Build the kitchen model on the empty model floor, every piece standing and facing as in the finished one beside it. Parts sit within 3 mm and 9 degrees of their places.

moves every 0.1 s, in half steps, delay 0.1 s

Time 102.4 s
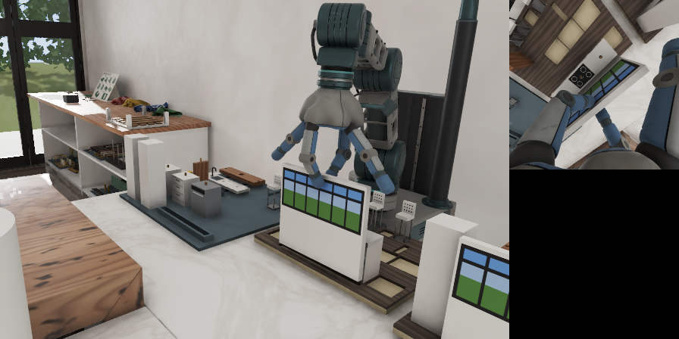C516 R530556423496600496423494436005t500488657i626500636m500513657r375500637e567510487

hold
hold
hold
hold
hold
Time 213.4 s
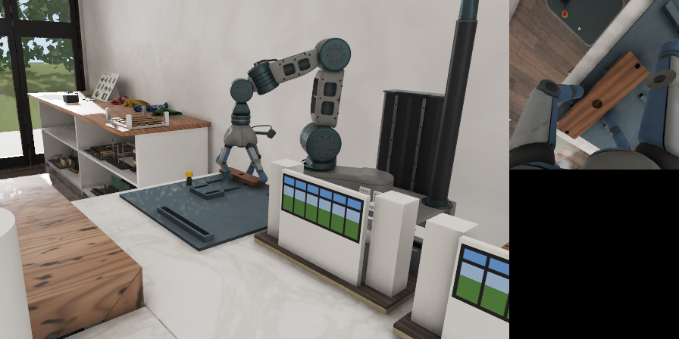C516 R488595559500600500420500440055t500463657i624500638m500537657r376500638e555503565

Rt500504500m500495500
Rt500504500m500495500
Rt500504500m500495500
Rt500503499m500494498
Rt500510495i497500503m500482492r503500503
Rt500517491i494500506m500472485r507500506
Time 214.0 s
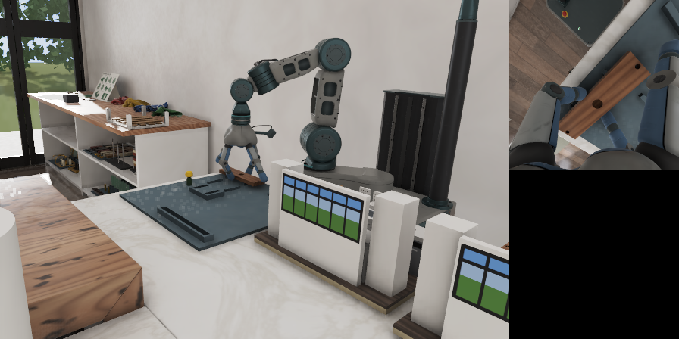C516 R488595559500600500420500440042t500469657i624500638m500530658r376500638e555503565

Rt500519491i493500506m500471484r507500506
Ri492500506m500471485r507500506
Ri493500506r507500505
Ri493500505r507500505
Ri493500505r507500505
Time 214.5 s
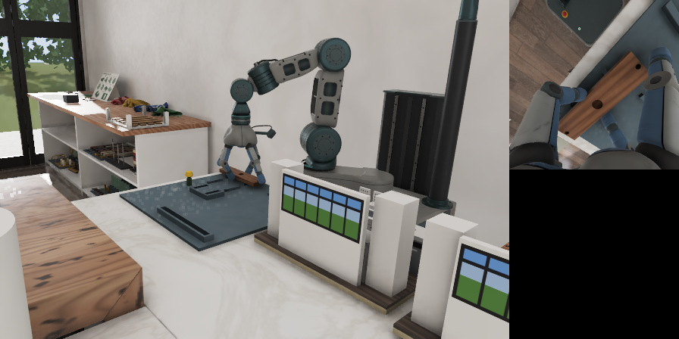C516 R488595559500600500420500440040t500470656i614500647m500529657r386500647e555503565

Ri494500504r507500505
Rt500517494i504500497r494500496
Ri505500496r495500496
Rr496500497
Ri506500495r496500497
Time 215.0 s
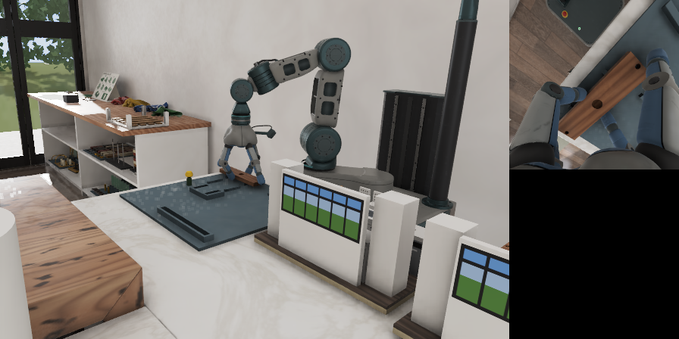C516 R488595559500600500420500440040t500470657i613500647m500529657r387500647e555503565

Ri508500494r495500496
Ri508500493
Ri507500494r496500497
hold
hold
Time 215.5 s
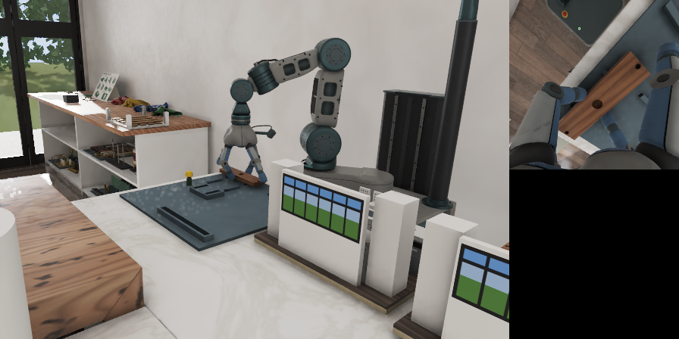C516 R488595559500600500420500440040t500470657i622500639m500529657r381500643e555503565

hold
R505488489
R513476478
R528468454
R543466432
R551466414
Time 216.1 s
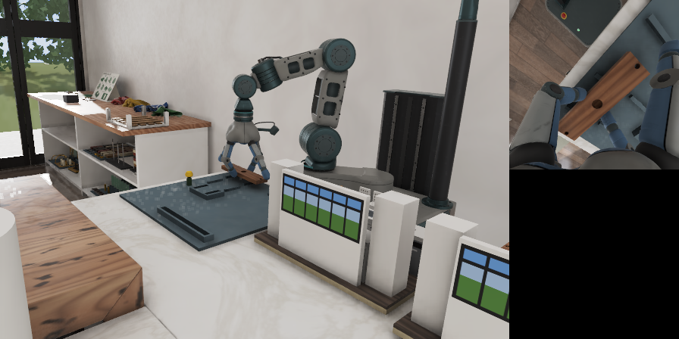C516 R491591554500600500420500440040t500470657i624500638m500529657r380500642e559503564

R554468406
R549470403498500499500
R546468403
R545464402e503506492
R545462402
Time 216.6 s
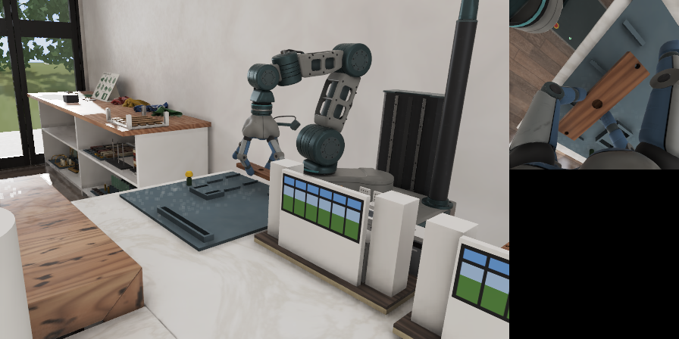C516 R504583530499600500420499440040t500470657i624500638m500529657r380500642e569506562

R545458405
R549458407
R556464407
R560470408
R567478412
